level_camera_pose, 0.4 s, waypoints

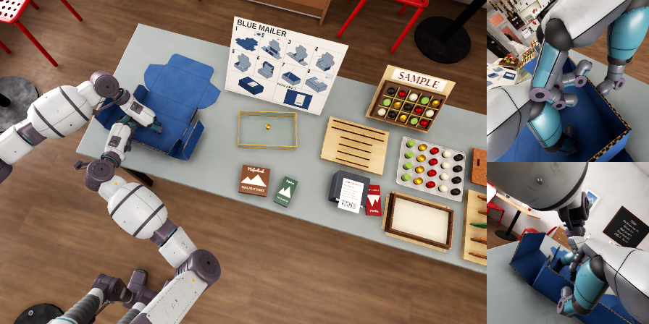R -403 1073 439, 13 88 46, 24 -47 85, 22, tips 24 25 134, 26 82 133, 9 54 93. L -357 1133 485, 1 100 -3, -92 2 38, 27, tips 24 -26 133, 24 -91 136, 9 -55 93. Base. Camera 1936, 2 96 29, 100 -2 0
R399768360513588546524453585022t500500500i500500500m500500500 L411783371501600497408502538027t500500500i500500500m500500500 B500500500

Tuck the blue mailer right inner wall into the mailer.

R398768357511592538525460588027t500502498i498515503 L411787371500600500407500537033i497489505
